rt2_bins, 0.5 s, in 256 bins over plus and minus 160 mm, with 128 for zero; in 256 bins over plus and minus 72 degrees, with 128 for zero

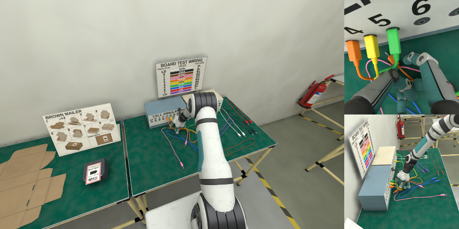R 749 -113 878, 45 20 -87, -80 -34 -49, 39, tips 0 28 100, 18 -6 146, 16 22 109, -16 22 108, -15 -5 146. Base. Camera 22 158 1732, 69 -24 -68, -32 -95 0

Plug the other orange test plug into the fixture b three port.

0 125 132 120 129 129 122 191 128 128 128 128 128 128 128 128 128 128 128 128 128 128 128 128 128 128
